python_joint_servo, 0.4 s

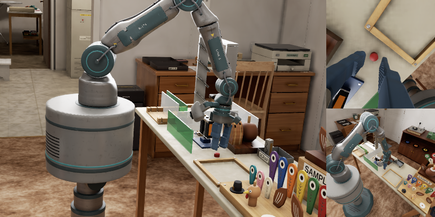R joints 37 46 112 -8 28 -120, 402 -303 46, -11 1 -99, -99 0 11, 36. Torso joints 204. Base. Camera -861 -1468 658, 62 74 -26, 78 -63 7
arm.servo_j([0.653, 0.798, 1.948, -0.133, 0.487, -2.103])
arm.gripper.move(0.036)
torso.move(0.204)
base.move(0.000, 0.000, 0.000)

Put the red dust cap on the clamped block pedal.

arm.servo_j([0.652, 0.809, 1.946, -0.137, 0.476, -2.097])
